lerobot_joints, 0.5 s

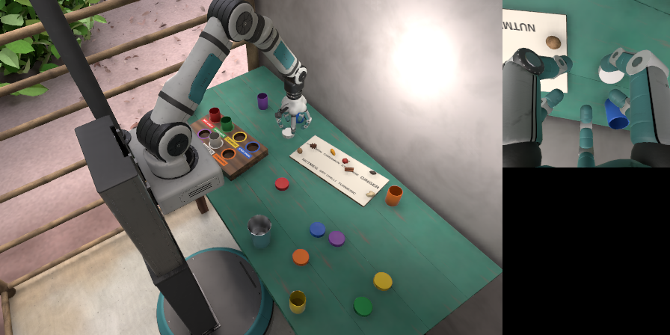R joints -15 48 98 0 34 -39, 592 143 120, 0 0 -100, 59 80 0, 63, tips 0 -39 147, 38 -12 147, 23 32 146, -23 32 146, -38 -13 147. Torso joints 890. Base. Camera -33 -737 1123, 27 59 -76, 86 -51 -9
{"j1.pos": -15.0, "j2.pos": 47.7, "j3.pos": 97.9, "j4.pos": 0.4, "j5.pos": 34.4, "j6.pos": -38.9, "grip.pos": 40, "thumb_x.pos": 0.0, "thumb_y.pos": -39.5, "thumb_z.pos": 146.7, "index_x.pos": 38.0, "index_y.pos": -12.2, "index_z.pos": 147.0, "middle_x.pos": 23.2, "middle_y.pos": 31.6, "middle_z.pos": 146.4, "ring_x.pos": -23.4, "ring_y.pos": 32.2, "ring_z.pos": 146.3, "little_x.pos": -37.6, "little_y.pos": -12.5, "little_z.pos": 146.8, "t1.pos": 890.0, "forward.pos": 0.0, "left.pos": 0.0, "turn_left.pos": 0.0}

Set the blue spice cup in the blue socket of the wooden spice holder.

{"j1.pos": -15.0, "j2.pos": 47.5, "j3.pos": 98.1, "j4.pos": 0.3, "j5.pos": 34.2, "j6.pos": -38.8, "grip.pos": 40, "thumb_x.pos": 0.0, "thumb_y.pos": -40.5, "thumb_z.pos": 146.7, "index_x.pos": 38.2, "index_y.pos": -12.2, "index_z.pos": 147.0, "middle_x.pos": 23.3, "middle_y.pos": 31.6, "middle_z.pos": 146.3, "ring_x.pos": -24.3, "ring_y.pos": 33.1, "ring_z.pos": 146.2, "little_x.pos": -38.0, "little_y.pos": -11.8, "little_z.pos": 146.8, "t1.pos": 890.0, "forward.pos": 30.1, "left.pos": -43.1, "turn_left.pos": 0.3}
